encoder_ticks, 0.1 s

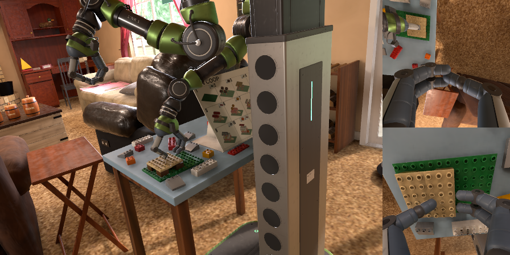R joints -69 9 58 22 -30 147, 227 224 44, 0 0 -100, -6 -100 0, 30, tips 0 -24 129, 12 24 131, -12 23 130. L joints 30 -16 135 -34 -96 -131, 299 418 341, 0 0 -100, 0 100 0, 0, tips 0 4 127, 12 -2 129, -12 -2 129. Torso joints 797. Base. Camera -550 734 462, 74 -59 -33, -65 -75 -13
1261,2155,2706,2303,1702,3716,30,0,-24,129,12,24,131,-12,23,130,2386,1871,3588,1657,957,559,0,0,4,127,12,-2,129,-12,-2,129,797,0,0,2048

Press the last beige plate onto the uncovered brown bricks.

1261,2155,2705,2303,1702,3716,21,0,-19,129,12,19,131,-12,18,130,2386,1871,3588,1658,957,559,0,0,-1,124,12,2,127,-12,2,127,797,0,0,2048
